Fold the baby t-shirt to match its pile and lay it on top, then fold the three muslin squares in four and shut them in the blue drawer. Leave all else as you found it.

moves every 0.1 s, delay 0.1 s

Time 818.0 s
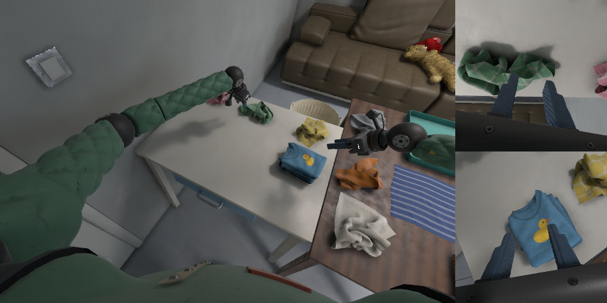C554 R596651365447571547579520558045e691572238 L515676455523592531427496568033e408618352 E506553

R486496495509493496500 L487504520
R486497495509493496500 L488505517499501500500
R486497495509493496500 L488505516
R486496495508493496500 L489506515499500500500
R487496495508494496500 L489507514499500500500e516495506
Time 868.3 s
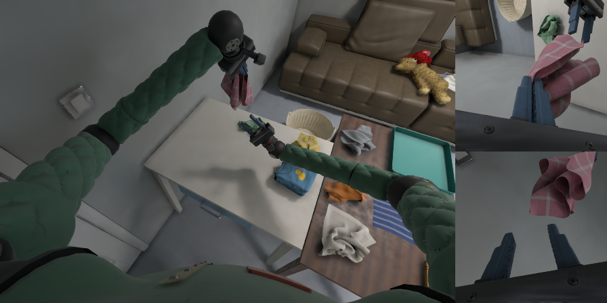C554 R518658406430435528570429510043e629636304 L513601407528581551436556447002e397623344 E506553

R493497500506506502500
R492497500506506502500
R492497501506507502500
R491495501506507502500
R491495500506507501500
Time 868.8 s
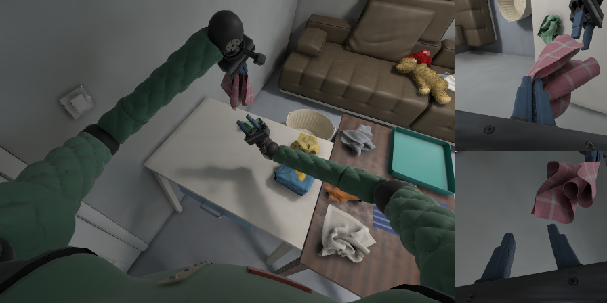C554 R514657407436428528572432491043e622642303 L513601407528581551436556447002e397623344 E506553

R492495500506507501500
R492495500506507502500
R492495500505506502500
R493495501505506501500
R494494501505506501500
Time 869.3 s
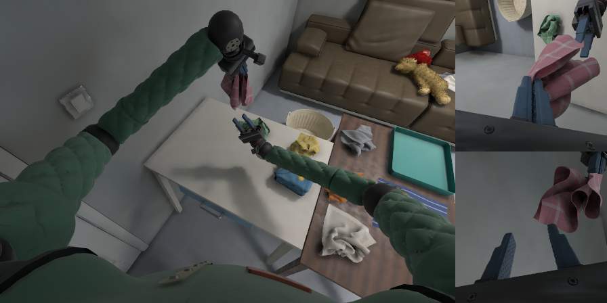C554 R510655408441424528572435477043e617645303 L513601407528581551436556447002e397623344 E506553

R494495500504505501500
R495495499503505501500
R496496499502504501500
R497497499502502500500
R498497499501501500500
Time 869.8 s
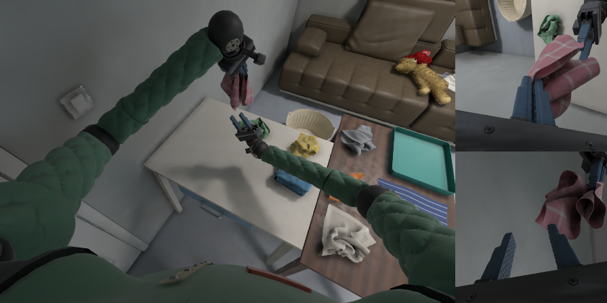C554 R507654408445422528571438466043e613648302 L513601407528581551436556447002e397623344 E506553

hold
hold
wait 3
R501499498 L501498498
hold
hold
